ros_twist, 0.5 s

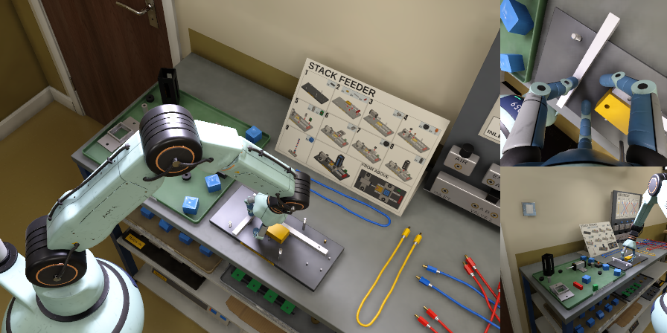R 406 -229 938, 3 42 -91, -5 -91 -42, 43, tips 0 -18 146, 29 19 142, -27 22 144. Base. Camera -181 -621 2104, 49 35 -80, 57 -82 -1

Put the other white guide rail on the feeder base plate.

twist: {linear: {x: -0.032, y: 0.012, z: 0.043}, angular: {x: -0.32, y: 0.03, z: -0.01}}
gripper: {position: 0.035}
thumb: {thumb_x: 0.000, thumb_y: -0.010, thumb_z: 0.000}
index: {index_x: -0.014, index_y: -0.014, index_z: 0.008}
middle: {middle_x: 0.016, middle_y: -0.020, middle_z: 0.005}
cmd_vel: {linear: {x: 0.000, y: 0.000}, angular: {z: 0.000}}
